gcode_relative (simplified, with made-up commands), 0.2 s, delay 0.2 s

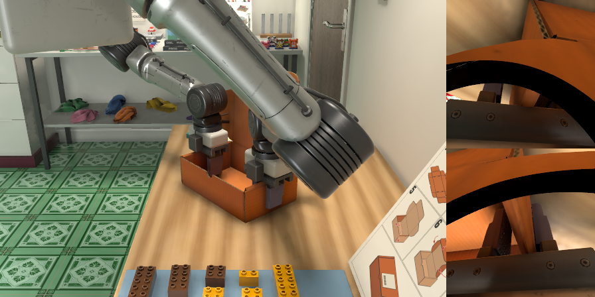R 367 -88 29, 0 0 -100, 18 -98 0, 29. L 332 124 22, 0 0 -100, 18 -98 0, 36. Base. Camera -119 -817 510, 43 82 -39, 88 -47 -1

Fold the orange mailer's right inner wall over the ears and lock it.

T1 G91 G1 X0.6 Y-2.9 Z-3.4 A-0.1 B0.1 C0.3 S10.9
